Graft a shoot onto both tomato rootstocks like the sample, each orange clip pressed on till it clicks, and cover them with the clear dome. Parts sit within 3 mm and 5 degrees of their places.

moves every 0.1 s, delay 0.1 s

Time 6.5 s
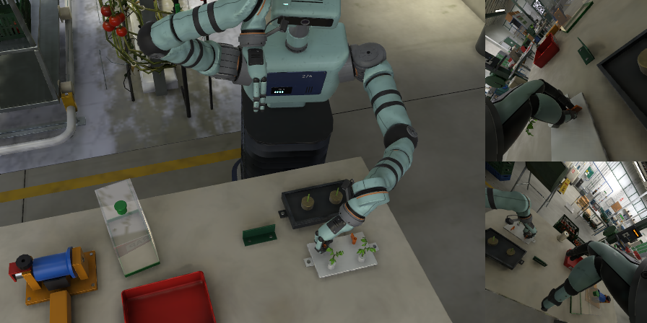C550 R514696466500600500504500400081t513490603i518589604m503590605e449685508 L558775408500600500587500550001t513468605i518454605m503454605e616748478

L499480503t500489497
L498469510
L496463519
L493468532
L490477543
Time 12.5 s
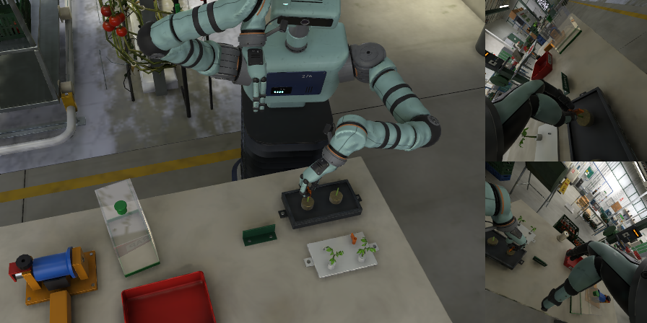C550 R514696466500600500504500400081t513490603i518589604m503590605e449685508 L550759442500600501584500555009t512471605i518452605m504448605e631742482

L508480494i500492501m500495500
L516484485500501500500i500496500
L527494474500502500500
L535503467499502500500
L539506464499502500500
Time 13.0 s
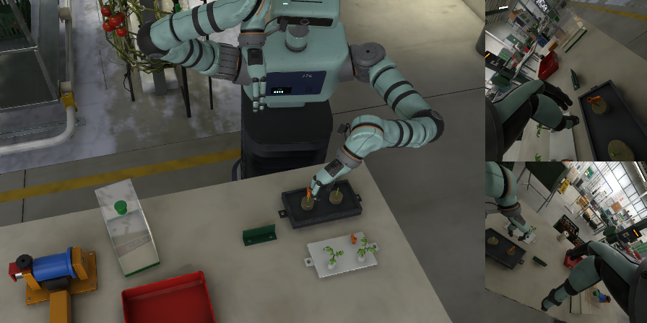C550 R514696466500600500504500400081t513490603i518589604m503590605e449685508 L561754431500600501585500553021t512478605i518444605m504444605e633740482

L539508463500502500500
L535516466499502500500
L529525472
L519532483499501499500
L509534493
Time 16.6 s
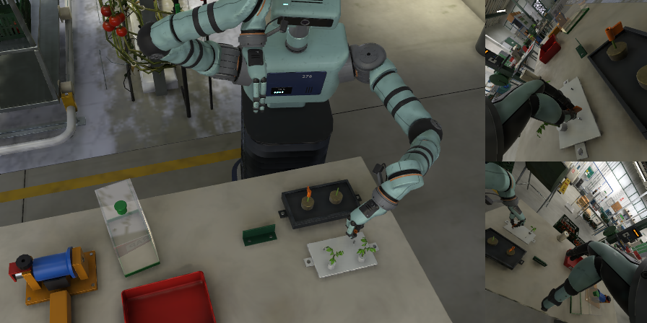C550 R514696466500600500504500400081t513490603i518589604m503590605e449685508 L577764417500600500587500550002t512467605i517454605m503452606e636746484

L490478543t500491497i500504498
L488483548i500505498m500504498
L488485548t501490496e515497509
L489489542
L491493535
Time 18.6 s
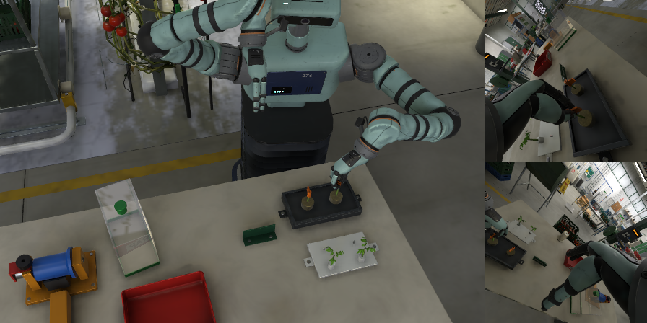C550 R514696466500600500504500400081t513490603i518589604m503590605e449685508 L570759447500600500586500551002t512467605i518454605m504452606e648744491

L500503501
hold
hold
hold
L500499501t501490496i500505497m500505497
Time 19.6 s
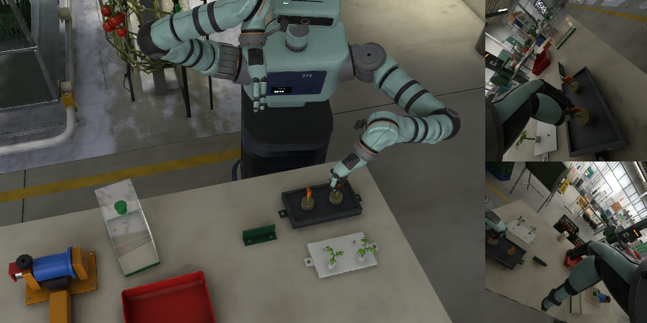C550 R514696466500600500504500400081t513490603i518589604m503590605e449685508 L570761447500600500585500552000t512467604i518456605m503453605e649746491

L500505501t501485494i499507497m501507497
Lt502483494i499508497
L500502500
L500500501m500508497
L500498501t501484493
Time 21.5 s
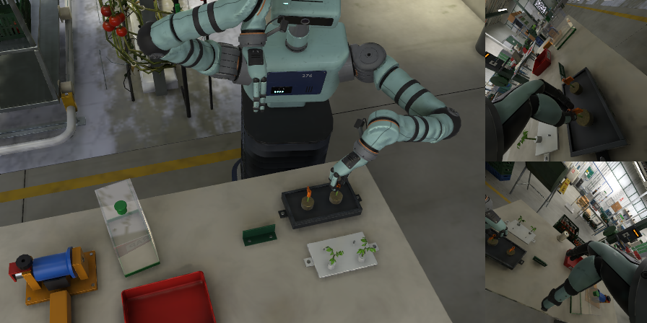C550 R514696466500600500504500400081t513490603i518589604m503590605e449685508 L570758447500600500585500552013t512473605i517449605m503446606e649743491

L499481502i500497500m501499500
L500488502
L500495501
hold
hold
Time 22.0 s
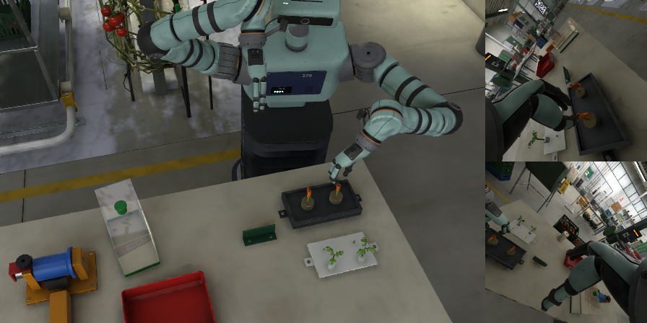C550 R514696466500600500504500400081t513490603i518589604m503590605e449685508 L570752447500600500585500552021t513477605i517444605m504444605e648739490

hold
Lt500504501i500495502m500503498
Lt500513501i499484502m500514488
Lt500524500i497474500m501518474
Lt500528498i496473497m502517466
Lt500522497m501508472
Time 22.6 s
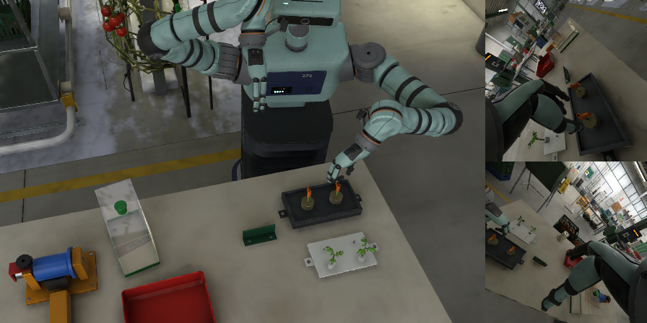C550 R514696466500600500504500400081t513490603i518589604m503590605e449685508 L570752447500600500585500552038t513493606i516424607m504460587e648740490

Lt500513498m501501483
Li499497499m500500492
Lm500500496
Lm500500498
L501499500t500493501i499503501
L503500495502498501500t500488501i499508501
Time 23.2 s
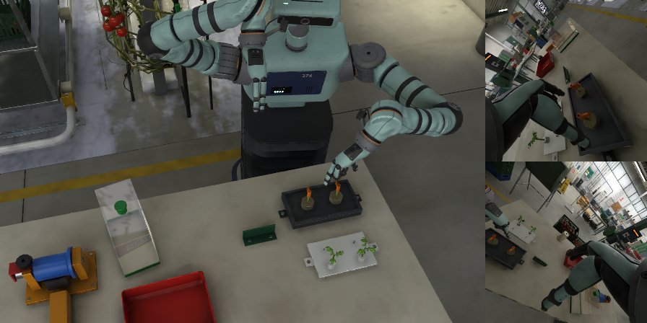C550 R514696466500600500504500400081t513490603i518589604m503590605e449685508 L570752447500600500585500552061t513511603i513411604m505464563e648740490

L507501489505495503500t500487501i500511501
L512503481508492506500t500487500i500511500
L516505475510489508500t500488500i500512500
L517506472510488508500t500487500i500513500
L518506471510488509500t500486500i500513500
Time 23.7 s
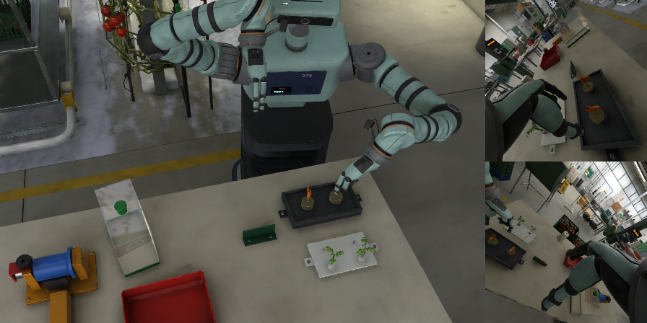C550 R514696466500600500504500400081t513490603i518589604m503590605e449685508 L576755438490599513577500563034t513492605i512427605m505464563e648742490

L518506471509488510500t500488500i500512500
L518506471509488510500i500512500
L518505471508488510500t500502500i500501500
L518506471508487511500t500496499i501507499m500500499
L518506472507487511500t500497500i500503500
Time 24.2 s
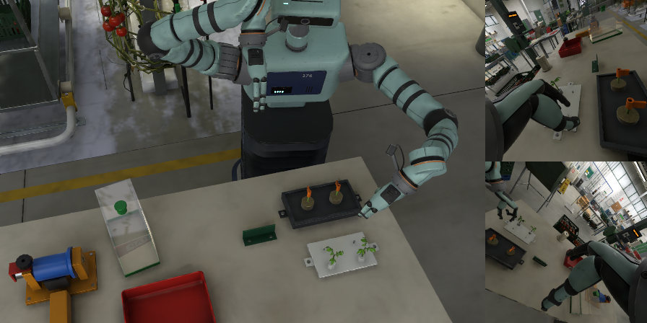C550 R514696466500600500504500400081t513490603i518589604m503590605e449685508 L585758421467591526561499579015t513480605i513441605m505464563e645745488

L518506472507488512500t500496499i500505499
L518506472506488512500t501491498i501509498m500500498
L517507472506487512500t500501500i500499500m500500501
L515508473505487513500t500496499i500504499m500499500
L510509476504488512500t499503501i499496501m500500501
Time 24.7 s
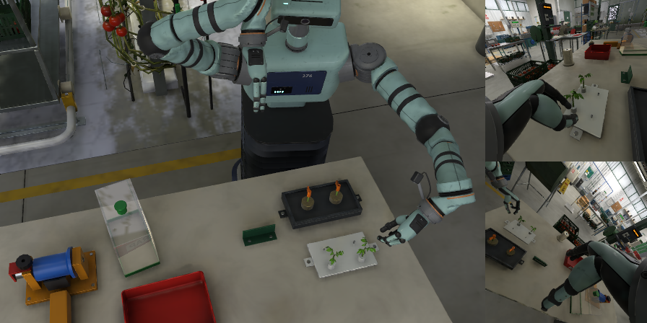C550 R514696466500600500504500400081t513490603i518589604m503590605e449685508 L593762406443577528543499590004t513473603i514449604m505464561e639746485

L497513483503490510500t500498500i500502500
L484515492502492508500t500492498i501507498m500500498
L477514500501495505500t500499500i500501500m500500501
L475511506t500503501i500496501m500500501
L479508507i499494502
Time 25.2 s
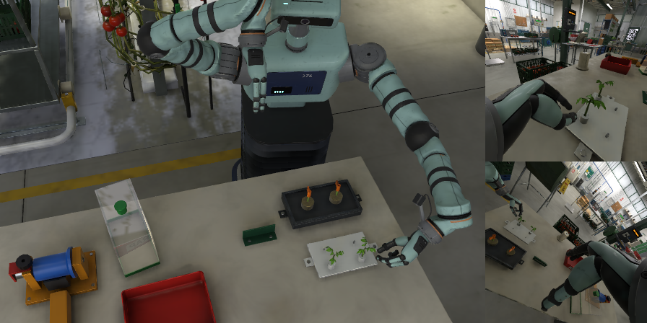C550 R514696466500600500504500400081t513490603i518589604m503590605e449685508 L590770398427564522528500596000t513470603i514452603m505464561e633752483

L485505506
L491502504
L496500503
hold
hold
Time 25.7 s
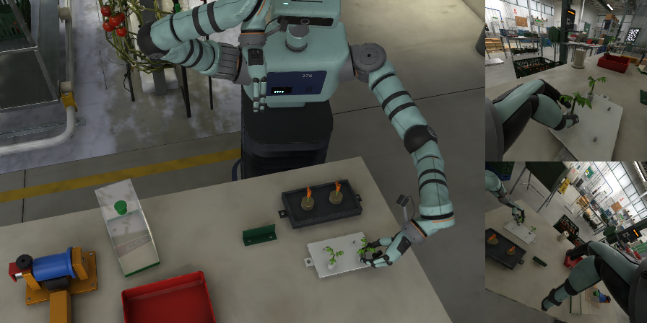C550 R514696466500600500504500400081t513490603i518589604m503590605e449685508 L582773400426564521528500596008t513475604i513446605m505464562e634756485

L500498502
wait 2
Lt500495500i501505500
L500497502
Lt500495500i501505500
L500498502t500495500i500505500
Lt500496500i500505500
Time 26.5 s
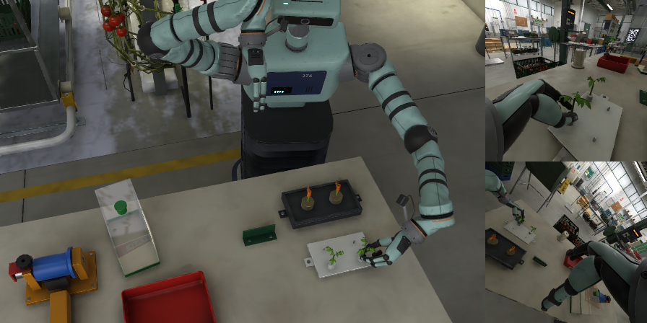C550 R514696466500600500504500400081t513490603i518589604m503590605e449685508 L582773400426564521528500596000t513470605i514451606m505464562e634756485

Lt500496500i500505500
Lt500498500i501505500
Lt500498499i500502499m500500499
hold
Li500500499m500500498
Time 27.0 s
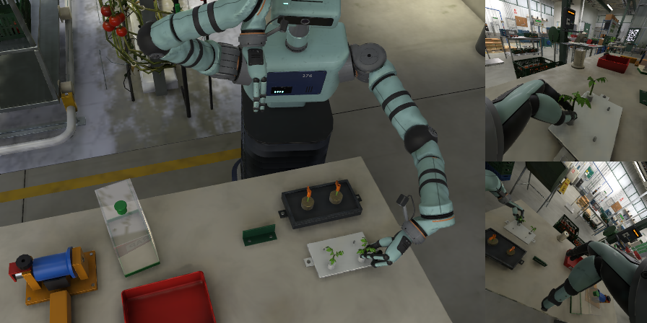C550 R514696466500600500504500400081t513490603i518589604m503590605e449685508 L582773400426564521528500596000t513469605i514456606m505464562e634756485

Li500499499
hold
hold
L500490502
L499481502
L497471505
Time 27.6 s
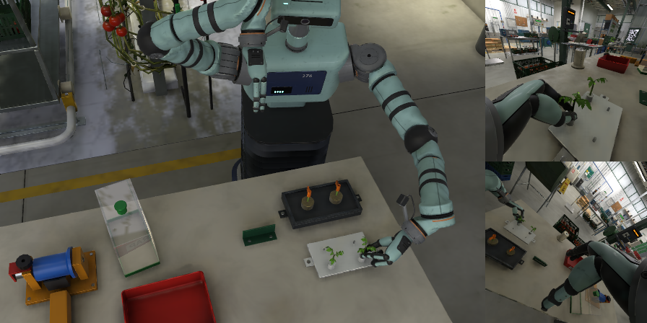C550 R514696466500600500504500400081t513490603i518589604m503590605e449685508 L582770400426564521528500596000t513470605i514456606m505464560e634754484

L494464509
L487467518
L478475529501500500500
L473483536502500500500
L471488538
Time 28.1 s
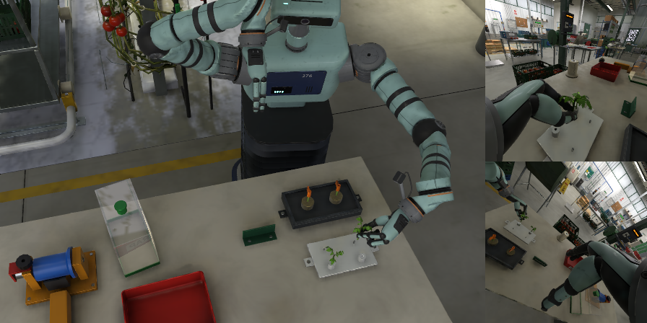C550 R514696466500600500504500400081t513490603i518589604m503590605e449685508 L576756407427564521527499596000t513470605i514456606m505464560e640751486

L469489539502501500500
L469490540
L470489540502500500500
L470490539502500500500
L473493534
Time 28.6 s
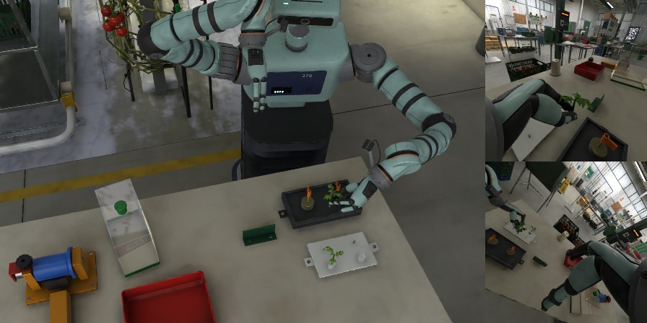C550 R514696466500600500504500400081t513490603i518589604m503590605e449685508 L559750430427564523527496596000t513470605i514456606m505464560e648748491

L479496528501501500500
L487501518
L494505508
L498506503
hold
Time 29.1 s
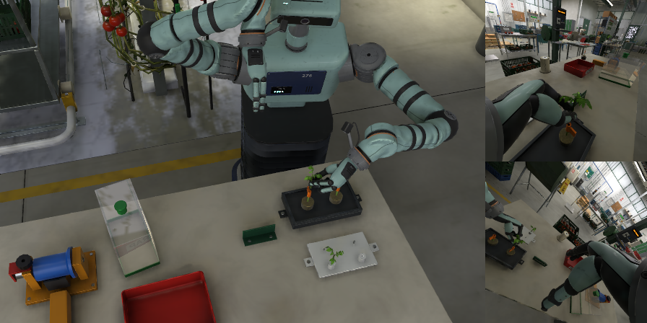C550 R514696466500600500504500400081t513490603i518589604m503590605e449685508 L551750440427564524528495596000t513470605i514456606m505464560e648748491

L500500501
hold
hold
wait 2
L501500501499500502500
L501502501498500503500
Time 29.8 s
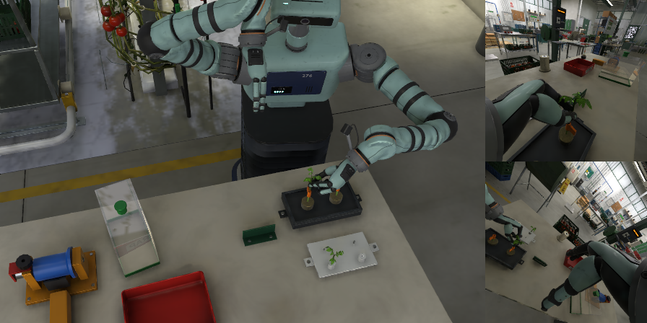C550 R514696466500600500504500400081t513490603i518589604m503590605e449685508 L551752440427564524528495596000t513470605i514456606m505464560e648749491

L501502501498500502500
L500501501
L500502502
L500503502
L500503501
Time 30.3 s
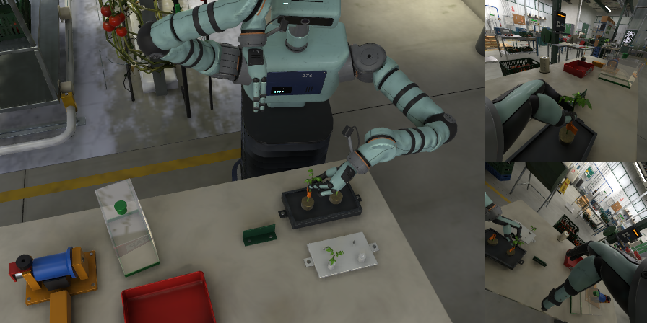C550 R514696466500600500504500400081t513490603i518589604m503590605e449685508 L551753440425562523528498596000t513470605i514456606m505464560e648751492

L500503501
L500503501
L500502501
hold
hold
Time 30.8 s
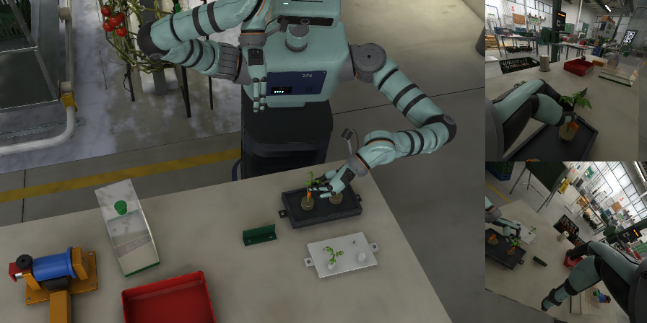C550 R514696466500600500504500400081t513490603i518589604m503590605e449685508 L551756440425562523528498596000t513470605i514456606m505464560e649753492

hold
Lt501499500
Lt501500500i500499500
Lt500501500
Lt500501500i500497501
Lt499502500i499496501
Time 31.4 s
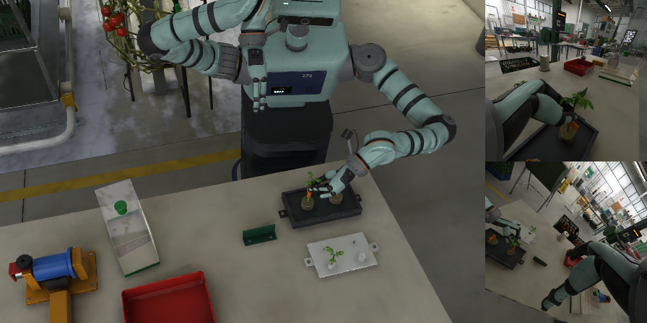C550 R514696466500600500504500400081t513490603i518589604m503590605e449685508 L551756440425562523528498596000t513471605i514457605m505464560e649753492

Lt500502500i499495501
Lt500507500i499489500m500500501
Lt500505500
Lt500502499i499492499m500500502
hold
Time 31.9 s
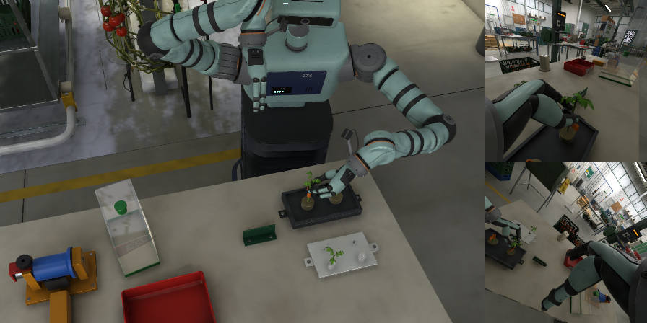C550 R514696466500600500504500400081t513490603i518589604m503590605e449685508 L551756440425562523528498596008t513477605i513449606m505464561e649753492

hold
hold
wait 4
L504498500
L512496497
L521495493500499500500
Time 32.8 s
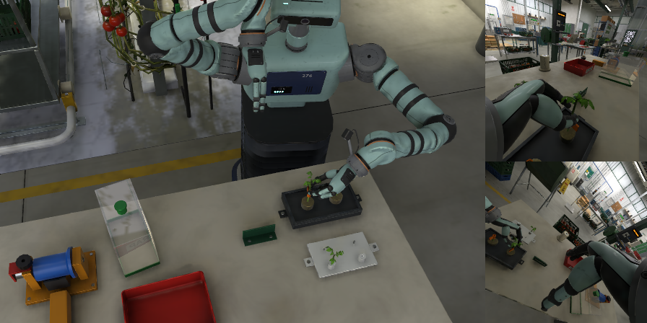C550 R514696466500600500504500400081t513490603i518589604m503590605e449685508 L552756440425562523528498596009t513476604i513446605m505464563e649753492

L529495487500497500500
L530499477499493500500
L524506467499488500500
L519512460499484499500
L517514458499482499500
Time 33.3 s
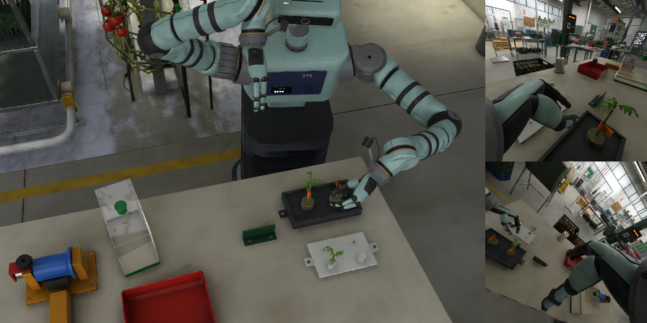C550 R514696466500600500504500400081t513490603i518589604m503590605e449685508 L565756429423562515518498598009t513476604i513445605m505464563e653752495

L516514458499481499500
L515514458499481498500
L508515461499483498500
L497516466499486499500
L486516475499490500500
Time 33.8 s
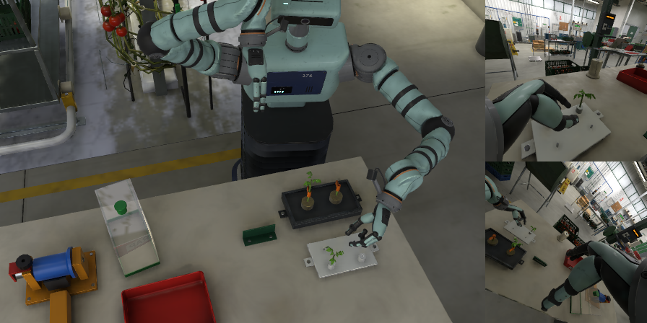C550 R514696466500600500504500400081t513490603i518589604m503590605e449685508 L573766403424564488483499599009t513476604i513445605m505464563e644755489

L478513485
L477509493499498499500
L482506497
L488503499
L493501500
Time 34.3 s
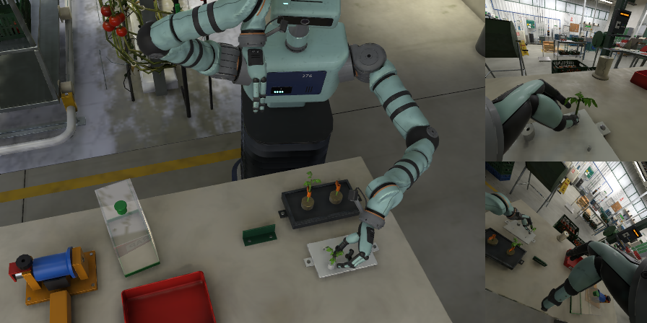C550 R514696466500600500504500400081t513490603i518589604m503590605e449685508 L563772396426565482476500597009t513476604i513445605m505464563e634758485

hold
hold
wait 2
Lt500496500i501505500
L500498502500499501500
Li501506500
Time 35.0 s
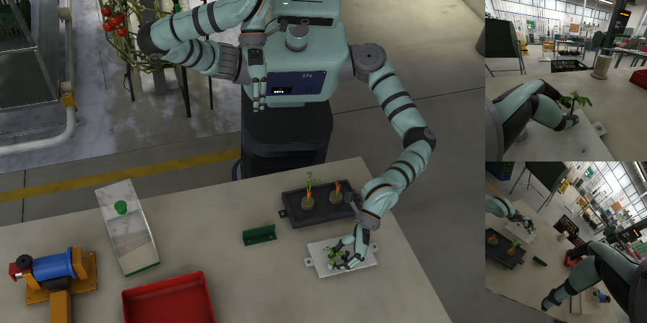C550 R514696466500600500504500400081t513490603i518589604m503590605e449685508 L562773395426565482476500597008t513476604i513446605m505464563e634758485

L500498502499500500500t500497500i500506500
Lt500497500i500505500
Li501506500
Lt500497500i501505499
Lt500497500
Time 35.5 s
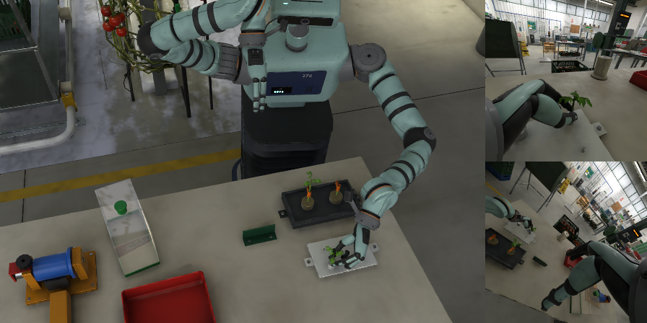C550 R514696466500600500504500400081t513490603i518589604m503590605e449685508 L562773396426564481476500597000t513470604i514454606m505464563e634758485

Lt500496500i500501499
Lt500499500i500503499m500500499
hold
Lm500500498
hold
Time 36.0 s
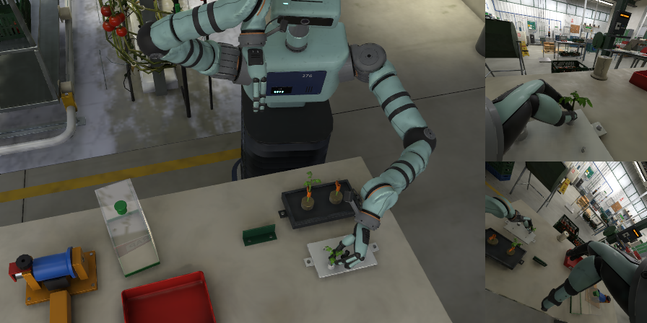C550 R514696466500600500504500400081t513490603i518589604m503590605e449685508 L562773396426564481476500597000t513469605i514455606m505463561e634758485

hold
L500490501
L500481502
L501471505t500499499
L501464510500502500500
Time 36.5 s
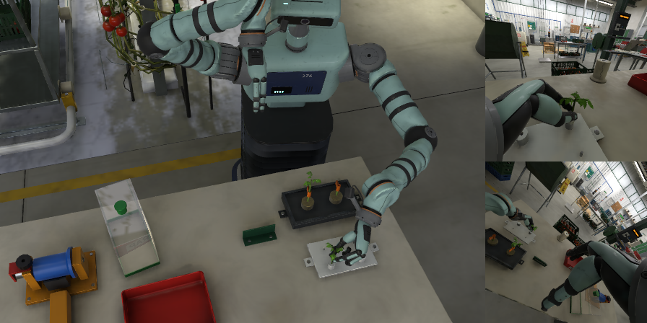C550 R514696466500600500504500400081t513490603i518589604m503590605e449685508 L562766396426564481476500597000t513470605i514456605m505464561e635755485

L503467522501505500500
L506475535501507500500i500502500e524488509
L508482543501509500500
L509488547502510500500
L509489548502510501500
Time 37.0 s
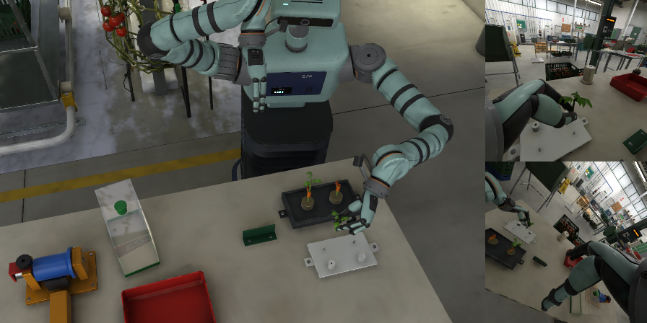C550 R514696466500600500504500400081t513490603i518589604m503590605e449686508 L565754412424564490487499599000t513470604i514456606m505464561e644749489

L508489548502510501500
L508490548502511500500
L508491548502511500500
L507493542502509500500
L506496534502508500500
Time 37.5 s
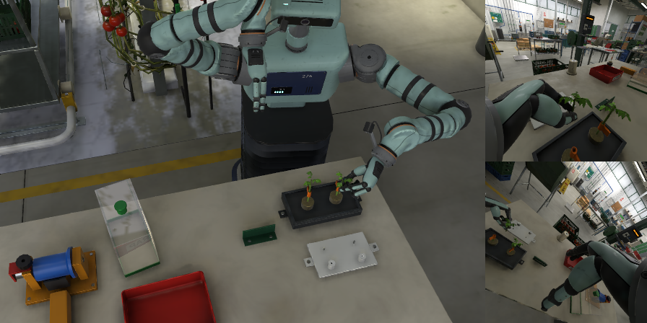C550 R514696466500600500504500400081t513490603i518589604m503590605e449685508 L570749438423564505504497600000t513470604i514456606m505464560e660746500

L503502521
L501506510501503500500
L500506504
L500503502
hold
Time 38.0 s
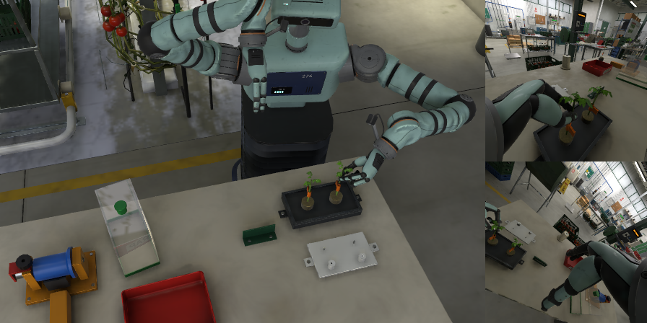C550 R514696466500600501504501400081t513490603i518589604m503590605e449686508 L571751446424564511511495599000t513470604i514456606m505464560e664746506

hold
hold
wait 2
L499500501498500500500
L500501501496500501500
L500502501497500501500
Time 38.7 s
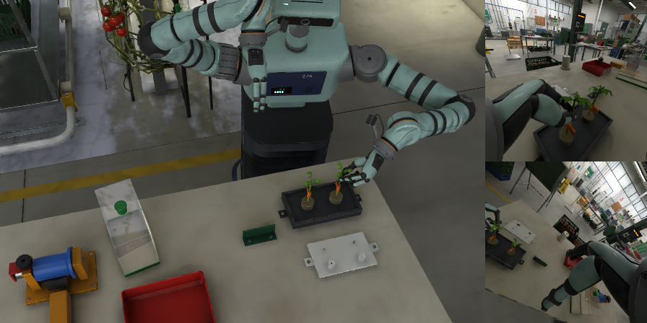C550 R514696466500600500504500400081t513490603i518589604m503590605e449685508 L571752446423564510511498599000t513470604i514456606m505464560e665747507

L500502501
L499502501
L499503501
L500503501
L500503501
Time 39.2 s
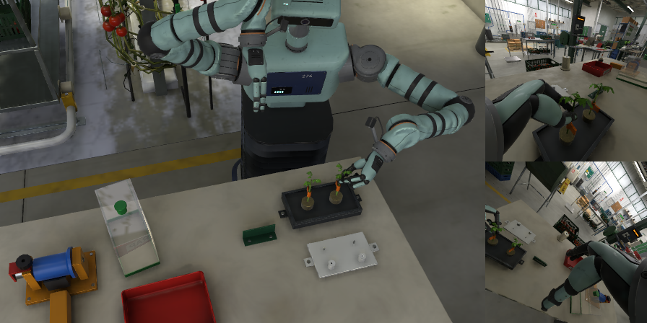C550 R514696466500600500504500400081t513490603i518589604m503590605e449685508 L571754446423563509511499599000t513470604i514456606m505464560e665749507

L500503501
L499502501
L499500501
hold
hold
R492502496500503500500t500505501i500495501m500494500 Lt500499500i500501500
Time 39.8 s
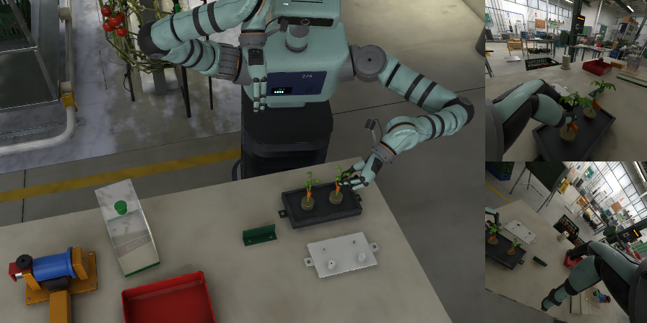C550 R514696466500600500504500400081t513490603i518589604m503590605e449685508 L571756445423563509511499599000t513470604i514456606m505464560e665749507

R482506490500507500500t500511501i500489501m500489500 Lt501500500i500501500
R471511483500512500500i500488501m500488500 Lt500501500i500499500
R462515477500516500500t500512500i500488500m500488500 Lt500502500i500498500
R457517474499517500500t500512500i500490500m500488500 Lt500503500i500497500
R456517473499517501500t500511500i500494500m500496500 L501499501t500503500i500496500
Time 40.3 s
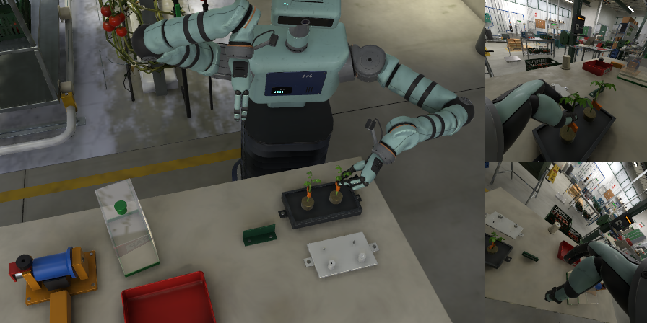C550 R502701458500600501487501401063t513501605i518576606m503577605e444689509 L571756445423563509511499599000t513472604i514456606m505464560e665749507

R457517474500518501500t500502500i500499500m500499500 L507497500t500508500i499488500m500500501
R457517474500518500500t500503500i500498500m500499500 L516495500t500509500i499487500
R457517474499518500500t501517498i500488499m500492499 L527492500t500507500
R457517474499518501500t500501500i500498500m500498500 L535489501t500502500m500500501
R457516473499518501500t500507499i500495499m500496499 L540485508
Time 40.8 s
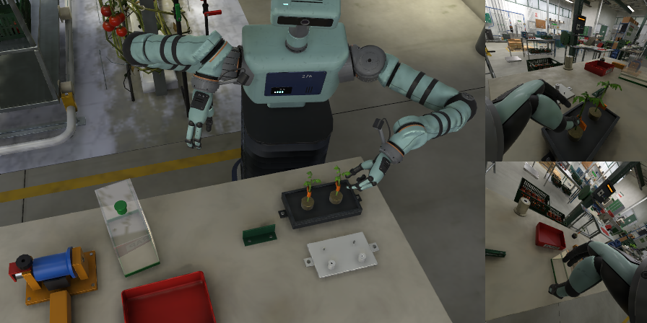C550 R476713442501600501452501412037t513517604i518565605m503568605e436697511 L580754445423563509511499599016t513481604i513442606m505464561e670746514

R457516473499518500500t499492500i500505500m500501500 L542482514
R456517474500518500500 L542480518
R456517474500518501500 L542480519
R456517473499518501500 L540481519
R457517473499518501500 L536482517
